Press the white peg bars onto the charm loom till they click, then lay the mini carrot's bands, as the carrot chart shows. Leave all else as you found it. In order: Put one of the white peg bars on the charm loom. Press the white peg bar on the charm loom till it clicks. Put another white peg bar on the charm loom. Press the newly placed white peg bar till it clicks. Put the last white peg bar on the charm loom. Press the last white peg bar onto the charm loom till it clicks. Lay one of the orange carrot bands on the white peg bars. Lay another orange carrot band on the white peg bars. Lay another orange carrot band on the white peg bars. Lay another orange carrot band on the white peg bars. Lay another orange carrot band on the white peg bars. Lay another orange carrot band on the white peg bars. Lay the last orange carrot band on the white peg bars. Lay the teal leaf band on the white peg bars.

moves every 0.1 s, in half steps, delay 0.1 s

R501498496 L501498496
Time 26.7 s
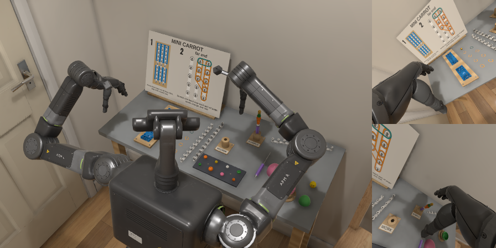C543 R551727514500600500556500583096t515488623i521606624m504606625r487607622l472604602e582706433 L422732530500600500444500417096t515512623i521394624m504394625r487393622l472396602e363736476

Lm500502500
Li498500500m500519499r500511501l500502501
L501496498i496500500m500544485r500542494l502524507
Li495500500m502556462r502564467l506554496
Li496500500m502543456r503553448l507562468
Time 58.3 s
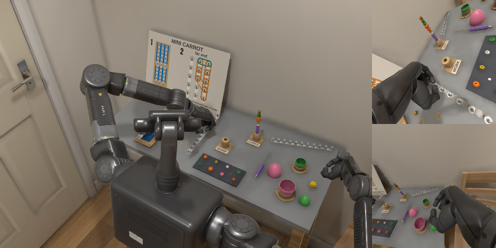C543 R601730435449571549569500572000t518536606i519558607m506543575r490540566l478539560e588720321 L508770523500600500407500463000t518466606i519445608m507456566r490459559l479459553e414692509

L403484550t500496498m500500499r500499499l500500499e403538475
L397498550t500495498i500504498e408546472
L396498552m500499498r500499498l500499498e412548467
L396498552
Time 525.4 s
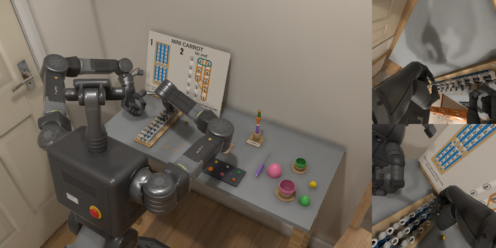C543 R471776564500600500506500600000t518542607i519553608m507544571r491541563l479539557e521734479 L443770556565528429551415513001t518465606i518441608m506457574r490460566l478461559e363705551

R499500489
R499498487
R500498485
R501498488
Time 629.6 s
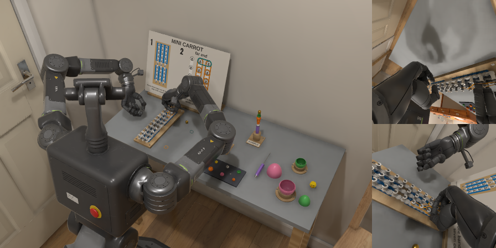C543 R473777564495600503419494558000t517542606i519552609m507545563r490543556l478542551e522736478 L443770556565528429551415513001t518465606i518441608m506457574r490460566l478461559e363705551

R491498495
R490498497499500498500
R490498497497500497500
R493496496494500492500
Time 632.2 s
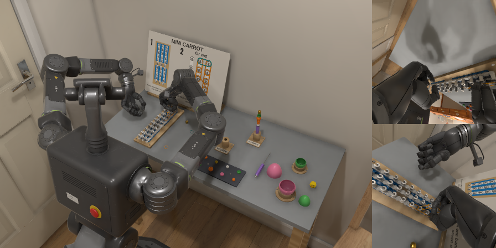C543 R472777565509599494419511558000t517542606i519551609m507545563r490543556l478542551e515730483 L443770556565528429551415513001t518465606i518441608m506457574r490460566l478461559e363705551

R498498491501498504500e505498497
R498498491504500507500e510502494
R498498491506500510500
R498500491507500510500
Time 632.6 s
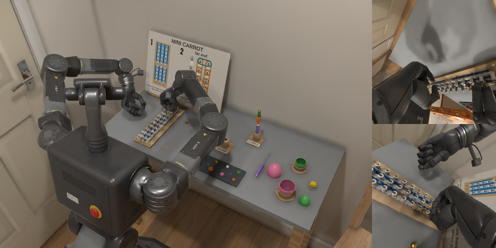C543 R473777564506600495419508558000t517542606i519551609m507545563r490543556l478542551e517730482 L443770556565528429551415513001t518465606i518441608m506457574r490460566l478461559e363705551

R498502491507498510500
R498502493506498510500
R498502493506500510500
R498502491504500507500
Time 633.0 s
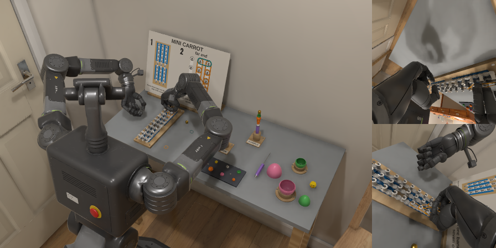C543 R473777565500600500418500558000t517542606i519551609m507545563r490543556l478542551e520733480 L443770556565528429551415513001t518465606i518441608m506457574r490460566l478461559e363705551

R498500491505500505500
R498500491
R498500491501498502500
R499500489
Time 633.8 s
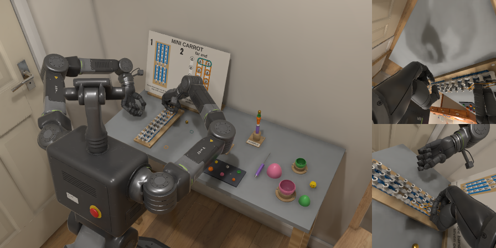C543 R473777564496600503418495557000t517542606i519551609m507545563r490543556l478542551e522735478 L443770556565528429551415513001t518465606i518441608m506457574r490460566l478461559e363705551

R501500490
hold
R501500490
hold
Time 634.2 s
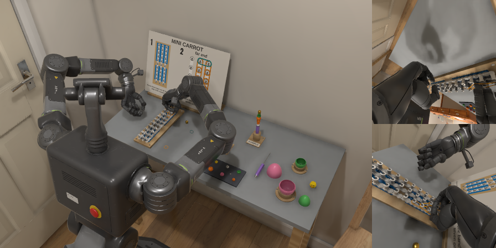C543 R474777564496600503418495557000t517542606i519551609m507545563r490543556l478542551e523735477 L443770556565528429551415513001t518465606i518441608m506457574r490460566l478461559e363705551

hold
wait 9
R503498490499500502500
R505496489501500504500
R506494487503500505500
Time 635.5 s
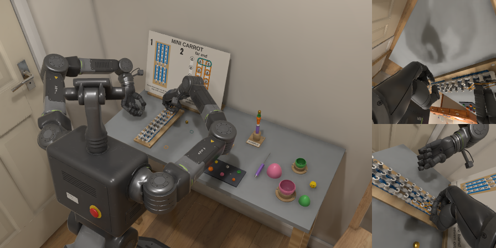C543 R474777563495600503419494558000t517542606i519552609m507545563r490543556l478542551e523735477 L443770556565528429551415513001t518465606i518441608m506457574r490460566l478461559e363705551

R505492489
R504492493501498502500
R505492497501498502500
R506496500501500502500
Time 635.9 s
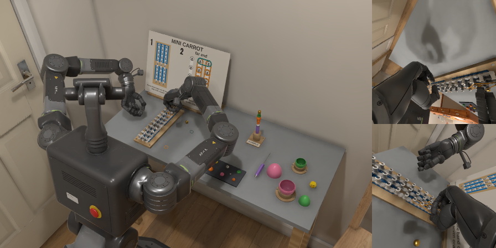C543 R475776563493600505418492557000t517542606i519552609m507545563r490543556l478542551e525736476 L443770556565528429551415513001t518465606i518441608m506457574r490460566l478461559e363705551

R508496502
R508496502501500502500
R508496502t501504497
R508498502i502494496
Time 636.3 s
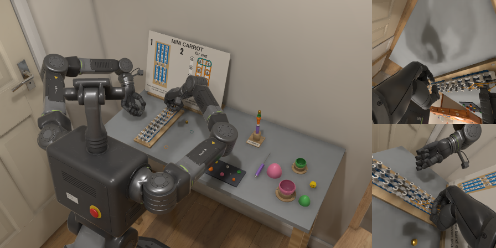C543 R476776564492599506419490557000t517542606i519552609m507545563r490543556l478542551e524737476 L443770556565528429551415513001t518465606i518441608m506457574r490460566l478461559e363705551

R507498504
R507498504501500502500i501494496
R505496504
R507496504
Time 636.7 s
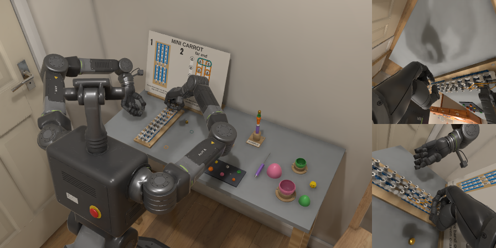C543 R477776566491599506419489557000t518542606i521552609m507545563r490543556l478542551e523737477 L443770556565528429551415513001t518465606i518441608m506457574r490460566l478461559e363705551

R507496504
R509498505
R507498504502500501500
R505496504
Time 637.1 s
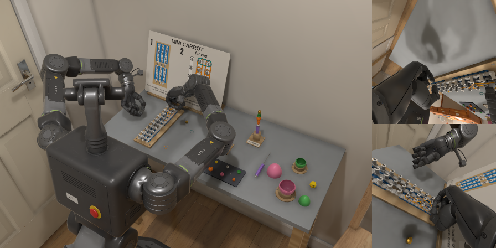C543 R478776567490599506419489557000t518542606i520552609m507545563r490543556l478542551e522737478 L443770556565528429551415513001t518465606i518441608m506457574r490460566l478461559e364705551

hold
hold
R503498497
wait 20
R501498496501500502500t500503498i500495496
Rt500496501i499504498m500499504r500500503l500499501
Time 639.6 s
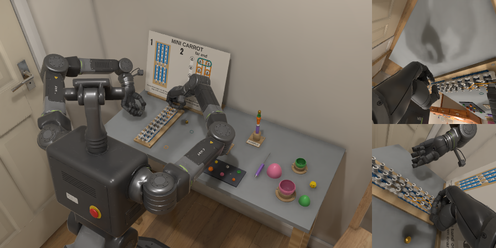C543 R478776568490599507419488557000t518542606i520551609m507545563r490543556l478542551e522737478 L443770556565528429551415513001t518465606i518441608m506457574r490460566l478461559e364705551

R501500496501500502500t499486501i498515500m500498508r500499504l500499504
R501498498501500502500t500484502i498518500m500499506r500498508l501498505
R501500498501500502500t499486500i498516499m499500506
R499500498503500503500t500492500i499508499m499501505
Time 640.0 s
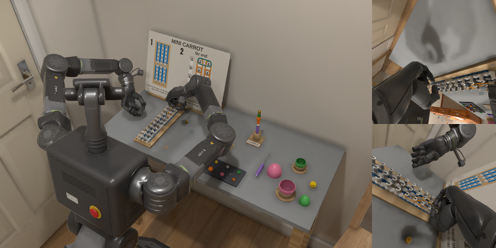C543 R478777568489599508419486557007t517531607i518564608m507543569r490542560l478541554e522738477 L443770556565528429551415513001t518465606i518441608m506457574r490460566l478461559e364705551

R499500496503500503500t500497499i500502500r500500502l500500502
R501500496r500500502
R501500496501500502500l500500502
R499500498501500502500i500499500
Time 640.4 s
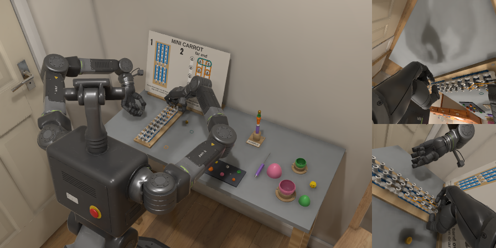C543 R478777568487599509419484557019t517524606i517571608m506544574r490541565l478540557e523739477 L443770556565528429551415513001t518465606i518441608m506457574r490460566l478461559e364705551

R499500498501500504500l500500501
R499500498503500503500
R501502496503500503500l500499501
R501500496
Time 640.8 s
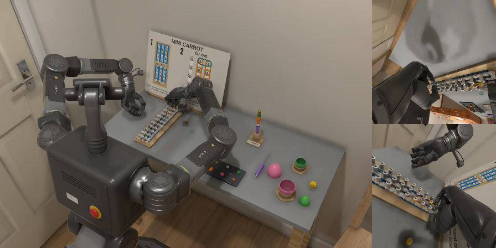C543 R478778568485598510420482557018t517524606i517570608m506544574r490541566l478540559e523741476 L443770556565528429551415513001t518465606i518441608m506457574r490460566l478461559e364705551

R501500496501500502500
R499500498501500502500
R499500498501500502500l501500500
R501500498501500502500
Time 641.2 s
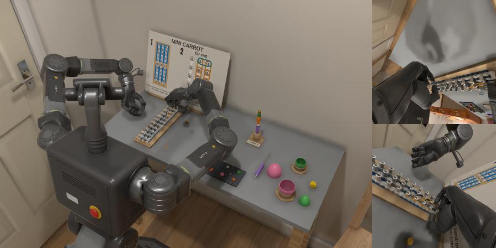C543 R478778568484598511420480556018t517524606i517570608m506544574r490541566l478539559e523742476 L443770556565528429551415513001t518465606i518441608m506457574r490460566l478461559e364705551

R501500496503500503500
R501502496
R501500496501500502500
hold
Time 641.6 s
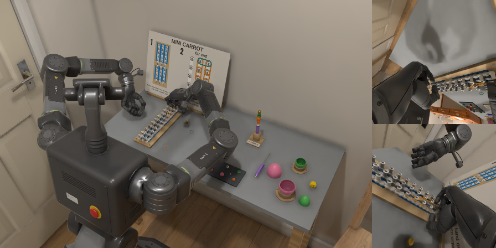C543 R478779568482598513420478556018t517524606i517570608m506544574r490541566l479539559e524743475 L443770556565528429551415513001t518465606i518441608m506457574r490460566l478461559e364705551

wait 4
Ri499500500
hold
hold
R499500498502498501500
R497502497
R497504497501498502500
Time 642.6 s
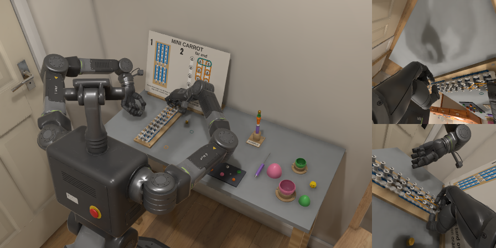C543 R478779568481597513420477556018t517524606i517570608m506544574r490541566l479539559e524743475 L443770556565528429551415513001t518465606i518441608m506457574r490460566l478461559e364705551

R499504498501498502500
R499504498501498502500
R499504498501500502500
R499504498501500502500
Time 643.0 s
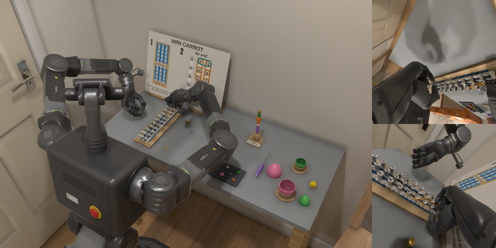C543 R477779568479597514420475554018t517524606i517570607m506544574r490541566l479539559e523744475 L443770556565528429551415513001t518465606i518441608m506457574r490460566l478461559e364705551

hold
hold
Ri499501501
hold
hold
hold
Ri499501502
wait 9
Ri499502501
hold
hold
hold
R499502496
hold
R499504496
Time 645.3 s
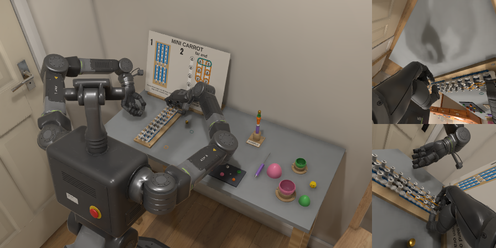C543 R477780568478596515420474554018t517524606i517571608m506544574r490541566l479539559e523745475 L443770556565528429551415513001t518465606i518441608m506457574r490460566l478461559e364705551

hold
hold
hold
Ri500501501
hold
hold
Ri500500501
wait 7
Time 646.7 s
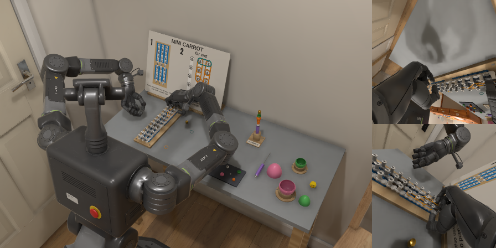C543 R477780568478596515420474554018t517524606i517570608m506544574r490541566l479539559e524746474 L443770556565528429551415513001t518465606i518441608m506457574r490460566l478461559e364705551

hold
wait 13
R499490496t500503500i500497500
R499480496t501505500i501495500e503484503
R499470498
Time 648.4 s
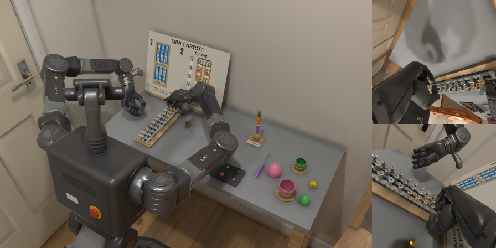C543 R477779568478597515420474554017t517525606i517569608m506544574r490541566l479539559e524745474 L443770556565528429551415513001t518465606i518441608m506457574r490460566l478461559e364705551

R499468496i500495500
R500468494500502500500i500495500
R500472492498506499500t500501500
R498480485496516499500t500502500i501496500
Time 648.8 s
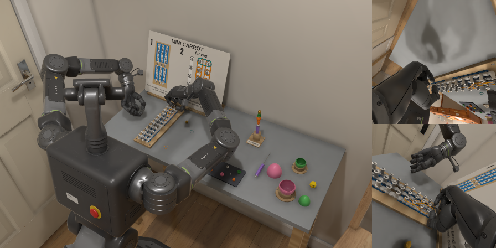C543 R477774567479597514421474555010t518529606i518563608m506544574r490541566l479539559e525742475 L443770556565528429551415513001t518465606i518441608m506457574r490460566l478461559e363705551

R495490474495524496500t499503500i500498500
R494496463493532496500t500499500
R491496458493536496500t500502499i500496498m500500499r500500499l500500499
R491494458491538495500t500501500i500499500m500500501r500499500l500500501e533460472
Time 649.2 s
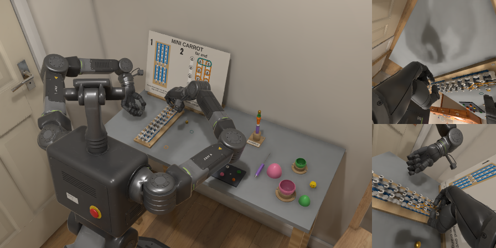C543 R476772562483598513431479569007t517531606i518561608m506544574r490541566l479539559e530739470 L443770556565528429551415513001t518465606i518441608m506457574r490460566l478461559e363705551

R490494460491540495500t500502499i500497499m500500499r500500499l500500499e527454476
R492494460490540497500t500501500i500501500m500500501r500500501l500500501e519456483
R491496458490540497500i500501500
R493494459490540497500
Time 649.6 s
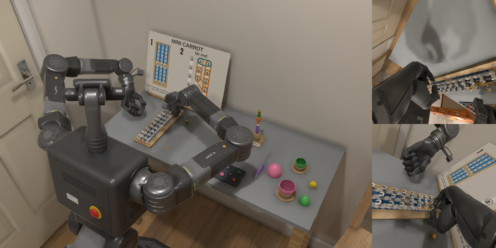C543 R475772554490599511451485586004t518533606i518560607m506543574r490540566l479539559e536731465 L443770556565528429551415513001t518465606i518441608m506457574r490460566l478461559e363705551

R491496458491540495500
R492496460489540495500
R492496460489540495500
R490496460491540495500
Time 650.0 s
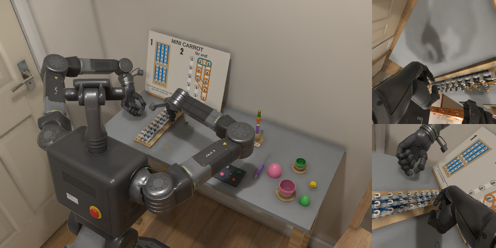C543 R473771547496600507477492597004t518533606i518561608m506543574r490540566l479539560e538725463 L443770556565528429551415513001t518465606i518441608m506457574r490460566l478461559e364705551

R493496459491540495500
R491498458490540497500
R491502456492540498500
R491508452497540497500e488488513
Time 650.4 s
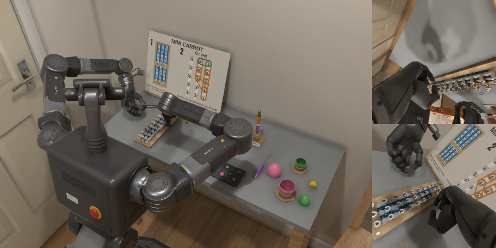C543 R472771538499600501504499600004t518533606i518561608m506543574r490540566l479539560e536722465 L443770556565528429551415513001t518465606i518441608m506457574r490460566l478461559e364705551

R493512450501540498500
R492514448501540498500
R492518448500540500500
R490516447501540498500
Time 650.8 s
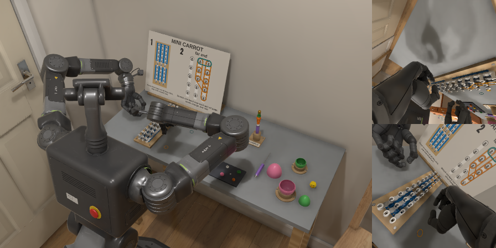C543 R470774529501600502531498595004t518533606i518561608m506543574r490540566l479539560e534721468 L443770556565528429551415513001t518465606i518441608m506457574r490460566l478461559e364705551

R489516449502540499500
R489516449502540499500e474506528
R491516450500538500500e470494527
R493512457500534500500e473480524
